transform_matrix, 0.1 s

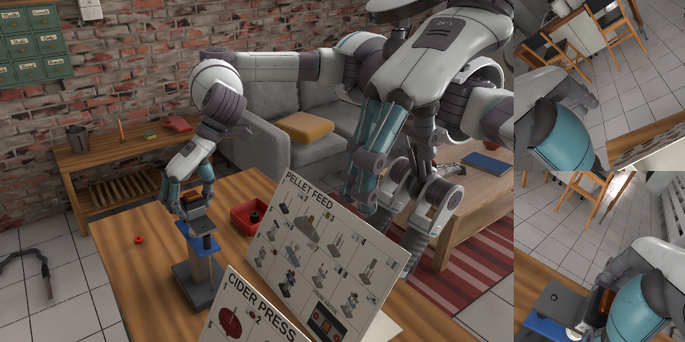R 780 42 266, 0 1 -100, 100 6 1, 44, tips 22 25 153, 34 90 155, 9 90 154. L 679 524 576, 0 0 -100, -98 -19 0, 119, tips 21 14 152, 30 -130 154, 6 -130 154. Base. Camera 989 773 793, -40 -76 -51, -87 48 -3
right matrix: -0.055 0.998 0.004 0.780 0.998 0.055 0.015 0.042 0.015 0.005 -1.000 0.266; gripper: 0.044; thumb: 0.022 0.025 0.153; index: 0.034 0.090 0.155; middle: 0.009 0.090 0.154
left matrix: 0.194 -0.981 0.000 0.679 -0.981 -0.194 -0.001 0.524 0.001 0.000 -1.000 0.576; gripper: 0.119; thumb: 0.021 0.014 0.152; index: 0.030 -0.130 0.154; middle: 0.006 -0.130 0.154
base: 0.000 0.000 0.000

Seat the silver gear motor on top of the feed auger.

right matrix: -0.055 0.998 0.005 0.779 0.998 0.055 0.015 0.043 0.015 0.006 -1.000 0.266; gripper: 0.030; thumb: 0.023 0.051 0.147; index: 0.033 0.076 0.152; middle: 0.009 0.077 0.150
left matrix: 0.195 -0.981 0.000 0.679 -0.981 -0.195 -0.001 0.524 0.001 0.000 -1.000 0.576
